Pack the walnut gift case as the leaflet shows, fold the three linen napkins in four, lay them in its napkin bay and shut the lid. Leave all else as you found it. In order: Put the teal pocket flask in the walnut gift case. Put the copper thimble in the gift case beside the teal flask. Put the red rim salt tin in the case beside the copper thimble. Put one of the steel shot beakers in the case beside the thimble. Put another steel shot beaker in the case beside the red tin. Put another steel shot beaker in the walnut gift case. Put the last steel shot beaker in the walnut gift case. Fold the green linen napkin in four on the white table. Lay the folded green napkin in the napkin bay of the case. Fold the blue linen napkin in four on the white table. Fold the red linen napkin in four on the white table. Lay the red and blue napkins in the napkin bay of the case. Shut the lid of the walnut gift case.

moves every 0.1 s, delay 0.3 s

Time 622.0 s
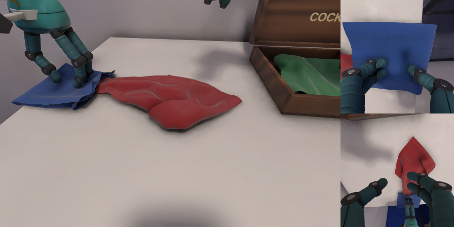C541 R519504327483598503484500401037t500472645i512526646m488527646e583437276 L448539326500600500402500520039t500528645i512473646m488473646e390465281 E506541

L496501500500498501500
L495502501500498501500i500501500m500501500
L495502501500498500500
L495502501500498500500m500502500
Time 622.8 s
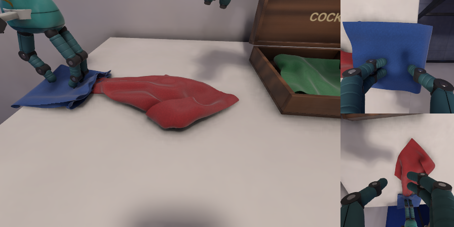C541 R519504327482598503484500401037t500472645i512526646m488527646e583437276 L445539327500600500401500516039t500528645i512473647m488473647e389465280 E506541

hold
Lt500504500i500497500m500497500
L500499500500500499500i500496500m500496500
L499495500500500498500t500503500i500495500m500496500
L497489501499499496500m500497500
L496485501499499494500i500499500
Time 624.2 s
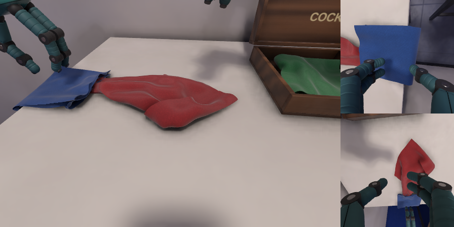C541 R519504327482598503484500401037t500472645i512526646m488527646e584437276 L438532327526597497404526514046t500532645i512469647m488469647e378463269 E506541

L486499502498499487500
L487500501499499487500e494504492
L490504500499499488500
L493507500499499489500
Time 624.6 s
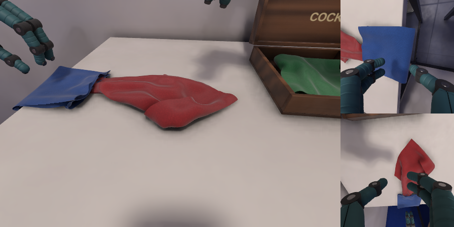C541 R519504327482598503484500401037t500472645i512526646m488527646e584437276 L432531328544590494411544511046t500532645i512469647m488469647e374465265 E506541

L497510500498500489500
L498511500498500490500
L498512500499500490500
L498511500499500490500
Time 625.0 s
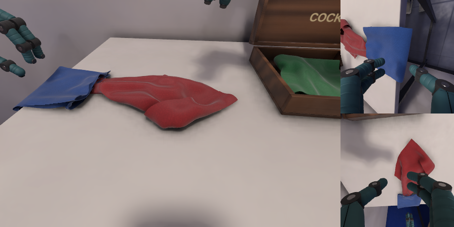C541 R519504327482598503484500401037t500472645i512526646m488527646e583437276 L428533328559580493420560509046t500532645i512469647m488469647e372469262 E506541

L498511500499500489500
L498512500499500490500
L498511500499500491500
L498509500499500491500
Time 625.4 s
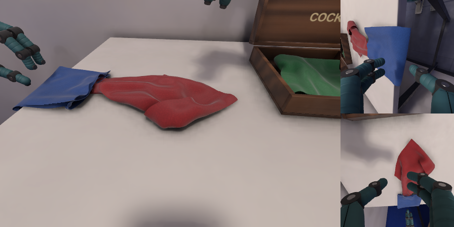C541 R519504327483598503484500401037t500472645i512526646m488527646e583437276 L427537328571570491430571508046t500532645i512469647m488469647e373476262 E506541

L499507499499500493500
L500504500499500496500
L500502500
L500501500
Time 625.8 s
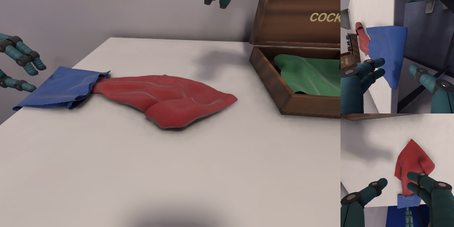C541 R519504327483598503484500401037t500472645i512526646m488527646e583437276 L427541328580559490441581507046t500532645i512469647m488469647e376483263 E506541

hold
hold
L502501500t500503500i500497500m500497500
L505502499
L508503499m500498500
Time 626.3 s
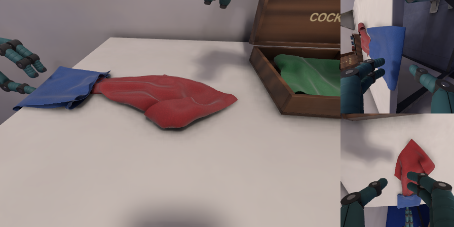C541 R519504327483598503484500401037t500472645i512526646m488527646e583437276 L427542328581558490443582507046t500532645i512469647m488469647e376484263 E506541

L509503499
L510502499e500498501
L509502499
L509501499
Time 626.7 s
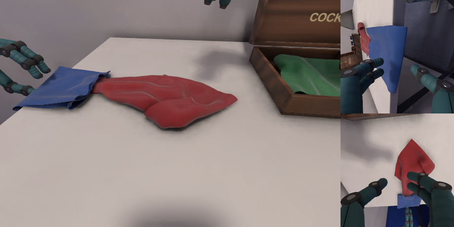C541 R519504327483598503484500401037t500472645i512526646m488527646e583437276 L430543328581558490443582506051t500535645i512466647m488466647e376484263 E506541

L509501498
L509500499
L509500499
L508500499
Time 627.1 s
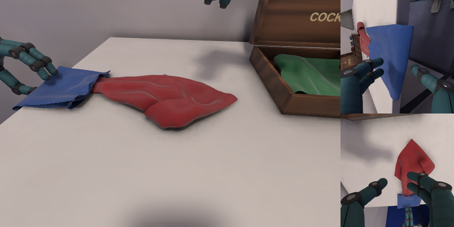C542 R519504327483598503484500401037t500472645i512526646m488527646e583437276 L434544327581558490443582507051t500535645i512466647m488466647e376484264 E506541

L506500499
L503500500
hold
hold
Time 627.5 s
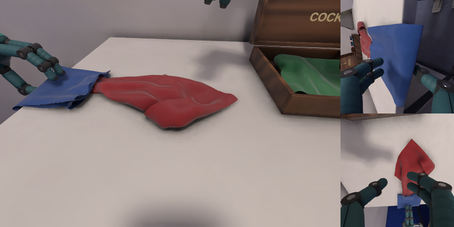C541 R519504327483598503484500401037t500472645i512526646m488527646e584437276 L437543327581558490443582507051t500535645i512466647m488466647e376484264 E506541

hold
Lt500492500i500509500m500509500
L499499500t500488500i500512500m500512500
L498498500t500497500i500502500m500502500
L498498500t500494499i500505499m500505499
L498499500t500493499i500505499m500505499
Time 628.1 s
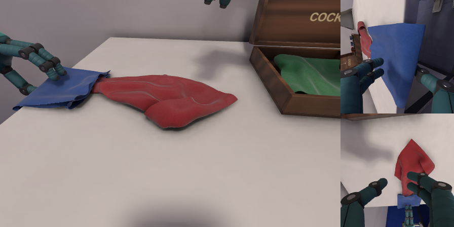C541 R519504327483598503484500401037t500472645i512526646m488527646e584437276 L437543327581558490443582506043t500531645i512470647m488470647e376484264 E506541

L498499500t500493499i500506499m500506499
L498499501
L498499501t500496499i500503499m500503499
Lt500496499i500503499m500503499
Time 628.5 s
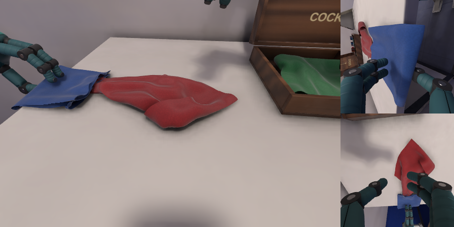C541 R519504327483598503484500401037t500472645i512526646m488527646e584437276 L436543327581558490443582507029t500523645i512477646m488477646e376484263 E506541

L499499500t500502501i500499501m500499501
L499499500
hold
hold
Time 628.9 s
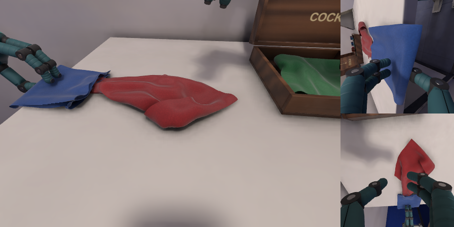C541 R519504327483598503484500401037t500472645i512526646m488527646e584437276 L436542327581558490443582507021t500519644i512481645m488481645e376484264 E506541

hold
L498499500t500496500i500505500m500505500
hold
L497498500t500495500i500505500m500505500
L497498500t500496500i500505500m500505500
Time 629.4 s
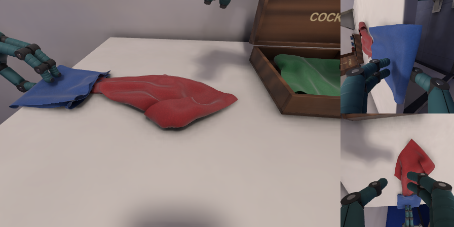C541 R519504327483598503484500401037t500472645i512526646m488527646e584437276 L435542327581558490443582507025t500521645i512479647m488480647e376483263 E506541

L497498501t500496500i500505500m500505500
Lt500496500i500505500m500505500
L499499500t500496500i500505500m500505500
Lt500496500i500505500m500505500
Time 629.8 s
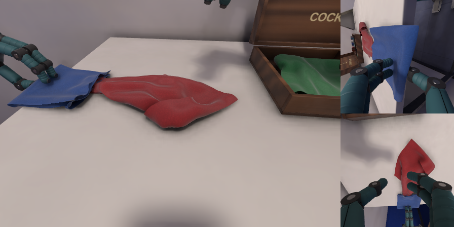C541 R519504327483598503484500401037t500472645i512526646m488527646e584437276 L434541327581558490443582506012t500516645i512486647m488486647e376483263 E506541

Lt500496500i500505500m500505500
Lt500496500i500505500m500505500
Lt500495500i500505500m500506500
Lt500495500i500506500m500506500
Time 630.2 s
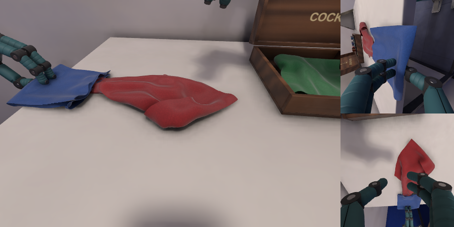C541 R519504327483598503484500401037t500472645i512526646m488527646e584437276 L434541327581558490443582507002t500511645i512491647m488492647e376483263 E506541

Lt500498499i500507499m500508499
Lt500492497i500507497m500508497
Lt500481491i500514493m500515492
Lt500473485i500520489m500521488
Lt500471484i500521489m500522488
Lt500472484
L500501500
L500500500
L501496500
R501499501 L502492500500500501500
R501497502 L503486500501500502500
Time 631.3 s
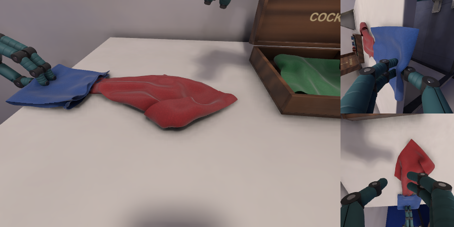C541 R519504327483598503484500401037t500472645i512526646m488527646e583437276 L434541327581557490443582507000t500510647i512494648m488495648e376483263 E506541

R502497503 L505482499501500503500i500520489
R502497502 L505479499500500503500e495482498
R502497502 L506479499500499502500e496482499
R502497503 L507479498500499502500
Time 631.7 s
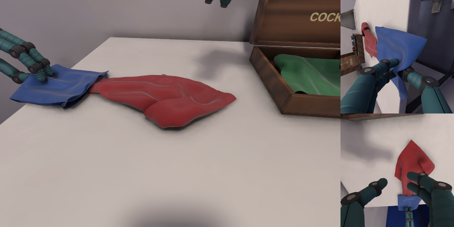C541 R519504328483598503484500401037t500472645i512526646m488527646e584437276 L435536327580559490441581507000t500508646i512496647m488496647e374479262 E506541

R501497504 L508479498500499503500
R502498504 L509478498500499503500
R502496504 L510477498500498502500
R503496504 L512478497500497502500
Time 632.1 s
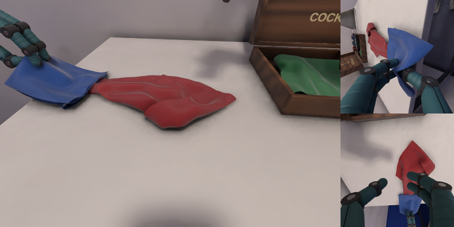C542 R520502329482598503484500401037t500472645i512526646m488527646e583437276 L437528326578562491438578507000t500508646i512496647m488496647e372472261 E506541

R503496505 L513477496500497503500
R503496505 L514477495500497503500
R503496505 L516477496500496502500
R503495506 L518477495500495502500
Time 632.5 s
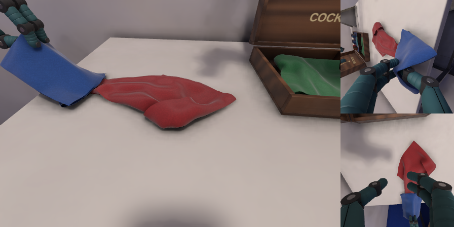C542 R521501330482598503484500401037t500472645i512526646m488527646e583437276 L442518325575565494435576504000t500508646i512496647m488496647e371466260 E506541

R503495506 L518477494501494502500
R503495505 L518477493500494502500e499482497
R502496505e497496500 L519476493500494502500
R502496505 L521476492500493501500
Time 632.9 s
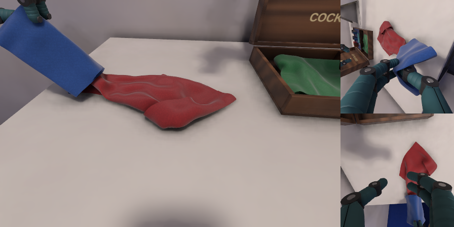C541 R522499333482598503484500401037t500472645i512526646m488527646e582437276 L449508323573568499432573500000t500508646i512496647m488496647e370460258 E506541

R502496504 L521476490500491501500
R502497503 L521476489500491501500
R502498503 L522475488500490500500
R502498503 L523476488500489500500
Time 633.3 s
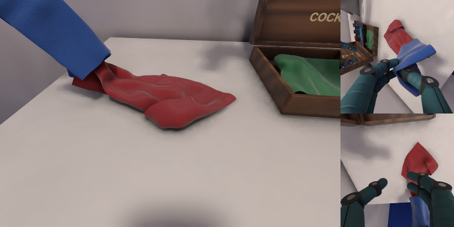C541 R523497335482598503484500401037t500472645i512526646m488527646e581436277 L458498320571570507430571493000t500508646i512496647m488496647e369453257 E506541

R501499503 L523476487500489500500
R501498503 L523476487500489500500
R501498502 L523476487500489499500
R501498502 L524475486500489499500
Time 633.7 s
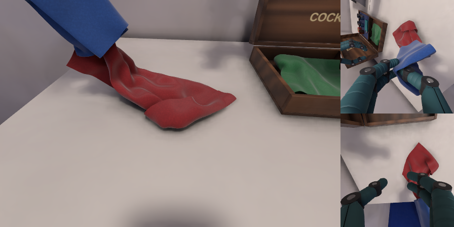C541 R524496336482598503484500401037t500472645i512526646m488527646e581436277 L467487315568571518431570482000t500508646i512496647m488496647e370447257 E506541

R501499503 L524475486500489500500
R501499503 L524476487499488500500
R501499502 L524477488499488500500e517483516
R501499501 L524478487500489500500
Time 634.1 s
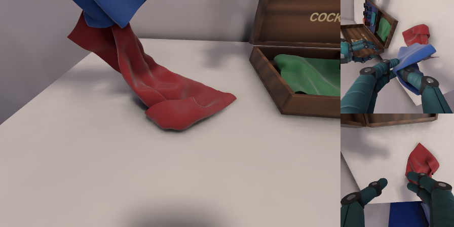C541 R525495337482598503484500401037t500472645i512526646m488527646e580436277 L477476309565571529435571472000t500508646i512496647m488496647e373442260 E506541

R501499501 L524479486500489500500
R501499501 L524479486500488499500
R500499501 L525480487500489500500
R500499501 L525482487500489500500
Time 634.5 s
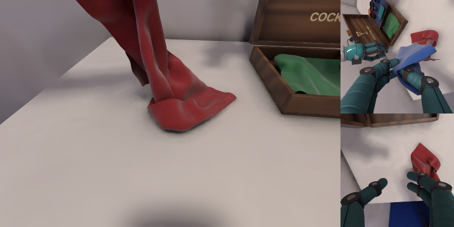C542 R525495338482598503484500401037t500472645i512526646m488527646e580436277 L488467303559571539441570461000t500508646i512496647m488496647e382435267 E506541

L525483487500489500500
L524483487500489500500
L524484487500489500500e539473508
L524484487500489500500
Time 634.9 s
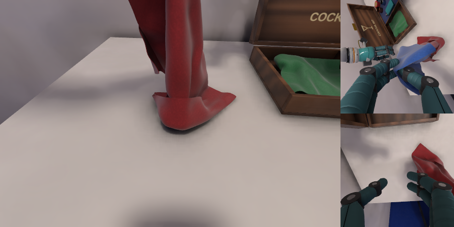C541 R525494339482598503484500401037t500472645i512526646m488527646e579436277 L498459298551571548448571452000t500508646i512496647m488496647e396426275 E506541

L525483487501489499500
L525485487500489500500
L525484487500489500500
L525483486500489500500
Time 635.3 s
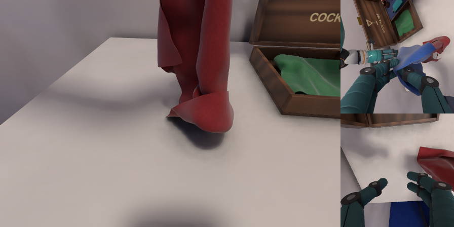C542 R525494339482598503484500401037t500472645i512526646m488527646e579436277 L508451292543571556457570444000t500508646i512496647m488496647e413415278 E506541

L524484487500490500500
L522486488501491500500
L517489490501492500500
L512492494500495500500
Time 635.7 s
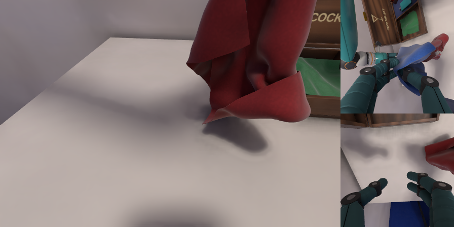C542 R525494339482598503484500401037t500472645i512526646m488527646e579436277 L519445286533571562467570437000t500508646i512496647m488496647e432405276 E506541

L507495497500497499500
hold
hold
hold
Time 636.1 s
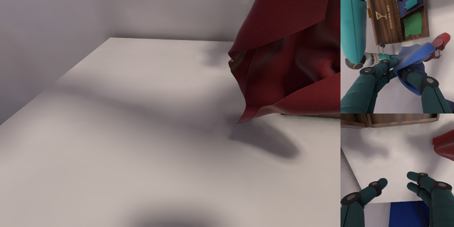C541 R525494339482598503484500401037t500472645i512526646m488527646e579436277 L526440283526571565473570434000t500508646i512496647m488496647e441401272 E506541

hold
hold
hold
E493496
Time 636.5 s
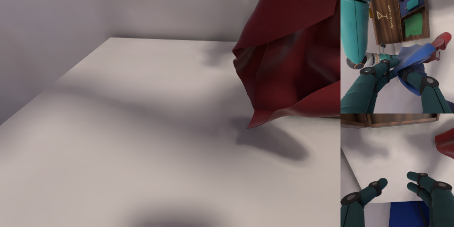C541 R525494339482598503484500401037t500472645i512526646m488527646e579436277 L526440282526571566474571434000t500508646i512496647m488496647e441401272 E506541

E470484
E439467
E412453
E403448
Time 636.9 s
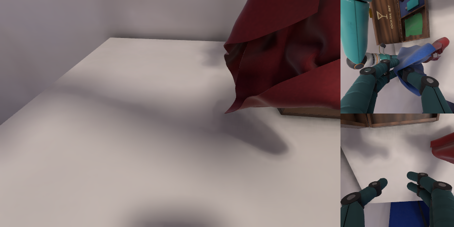C541 R525494339482598503484500401037t500472645i512526646m488527646e579436277 L526440283526571566474571434000t500508646i512496647m488496647e441401272 E505541

E416455
E447471
hold
hold
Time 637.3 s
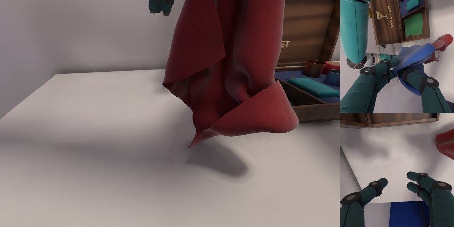C533 R496498335482598498510500400037t500472645i512526646m488527646e564439290 L511444281509571570491571430000t500508646i512496647m488496647e431405250 E485530

hold
hold
hold
hold
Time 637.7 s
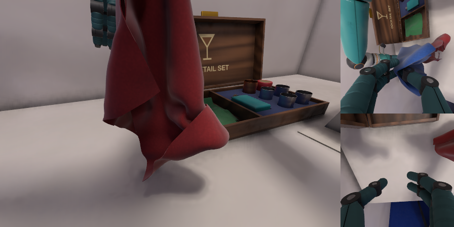C526 R469501333483598494533500406037t500472645i512526646m488527646e546443305 L497447284492571570508571430000t500508646i512496647m488496647e427408235 E477526

hold
hold
hold
hold
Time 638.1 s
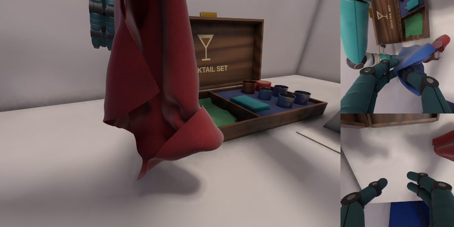C525 R469502333483598494533500406037t500472645i512526646m488527646e546443305 L496447284492571570508571430000t500508646i512496647m488496647e427408234 E477526

L500503500499499500500
L500507500
L498512500498498500500
L497516500497498500500e499502502
L495518499497497500500
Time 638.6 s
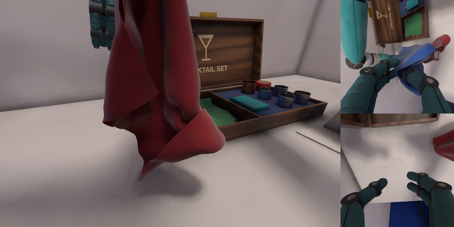C525 R469501333483598494533500406037t500472645i512526646m488527646e546443305 L496449284491571570509570429000t500508646i512496647m488496647e427409235 E477526

L493518498497497499500
L490518498496497499500
L487517498495497499500
L484515497495497499500
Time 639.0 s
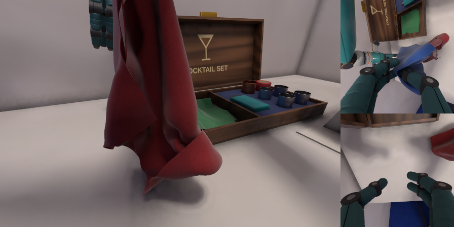C525 R469501333483598494533500406037t500472645i512526646m488527646e546443305 L494456283489574566512567427000t500508646i512496647m488496647e426410236 E477526

L482514497496497499500
L481514496496497499500
L480513496495497499500
L480513496495497499500
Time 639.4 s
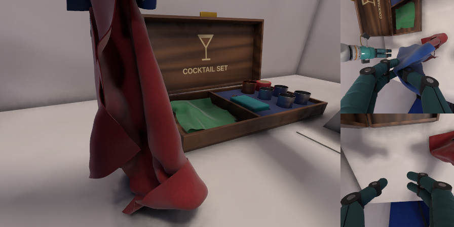C525 R469501333483598494533500406037t500472645i512526646m488527646e546443305 L487463282487578561517562423000t500508646i512496647m488496647e421414237 E477526

L480514496495497499500
L480515496495497499500
L481515497494497499500
L481516498494498498500
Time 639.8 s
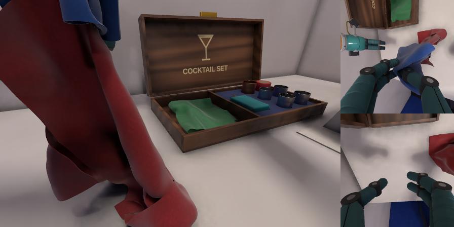C525 R469501333483598494533500406037t500472645i512526646m488527646e546443305 L479469281486583554521556420000t500508646i512496647m488496647e413418235 E477526

L481517498494498498500
L481518498494497498500
L482518498494497498500
L482519498494497498500e486509493
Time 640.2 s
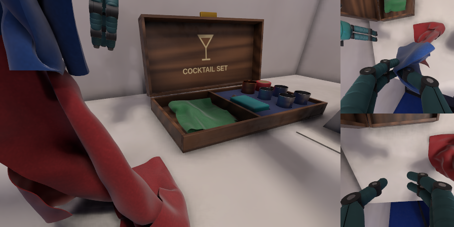C525 R469501333483598494533500406037t500472645i512526646m488527646e546443305 L470476279486587547525548416000t500508646i512496647m488496647e406423234 E477526

L482519498494498498500e486510493
L481518499494498498500
L481519499493497498500
L483519499493497498500
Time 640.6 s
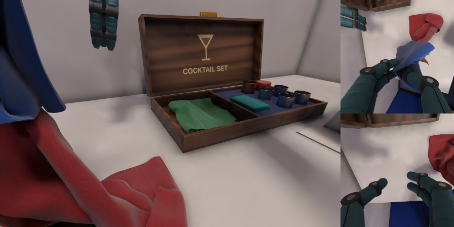C525 R469501333483598494533500406037t500472645i512526646m488527646e546443305 L462484278487592538530540413000t500508646i512496647m488496647e399428231 E477526

L484519499493498498500
L485520500493499498500
L486521501493499498500
L487520502494499497500
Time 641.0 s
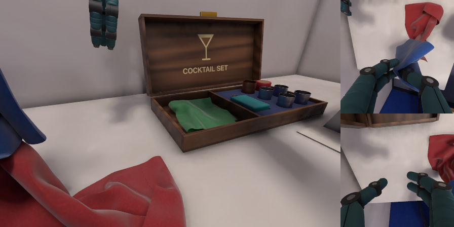C525 R469501333483598494533500406037t500472645i512526646m488527646e546443305 L455492278489595528534530411000t500508646i512496647m488496647e394434229 E477526

L489520502494499497500
L490520502493500497500
L491521503493500497500
L492520503493500497500
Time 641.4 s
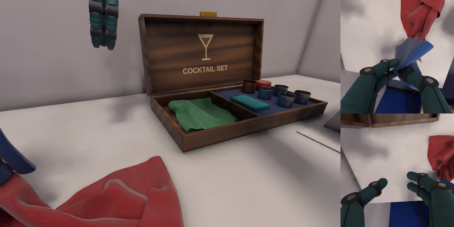C525 R469501333483598494533500406037t500472645i512526646m488527646e546443305 L449501278493598518537520409000t500508646i512496647m488496647e390440228 E477526

L493519502493500498500
L494514502495500498500
L496509501497500499500
L498504501
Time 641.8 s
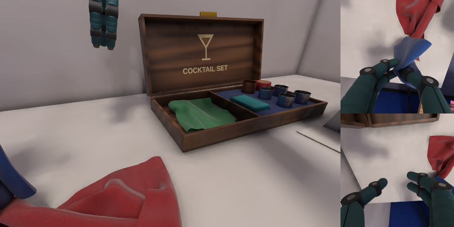C525 R469501333483598494533500406037t500472645i512526646m488527646e546443305 L446510279497600507537508407000t500508646i512496647m488496647e389446229 E477526

hold
hold
hold
hold
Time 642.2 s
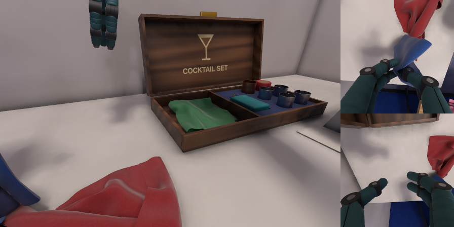C525 R469501333483598494533500406037t500472645i512526646m488527646e546443305 L445513280498600505537505407000t500508646i512496647m488496647e388448230 E477526

hold
E514503
E541510
E575518
E603525
E616528
